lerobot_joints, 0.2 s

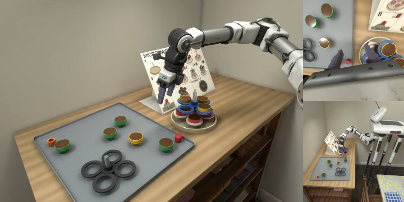R joints 45 104 -82 121 -87 82 60, 682 136 145, 25 7 -97, 30 -95 0, 66. Torso joints 633. Base. Camera 179 615 482, 69 -56 -46, -65 -76 -4
{"j1.pos": 45.3, "j2.pos": 104.0, "j3.pos": -82.1, "j4.pos": 121.0, "j5.pos": -87.1, "j6.pos": 82.0, "j7.pos": 60.0, "grip.pos": 60, "t1.pos": 632.9, "forward.pos": 0.0, "left.pos": 0.0, "turn_left.pos": 0.0}

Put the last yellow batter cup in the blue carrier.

{"j1.pos": 37.7, "j2.pos": 102.7, "j3.pos": -84.9, "j4.pos": 118.5, "j5.pos": -89.1, "j6.pos": 79.8, "j7.pos": 57.1, "grip.pos": 60, "t1.pos": 632.5, "forward.pos": -0.1, "left.pos": -0.1, "turn_left.pos": 0.0}
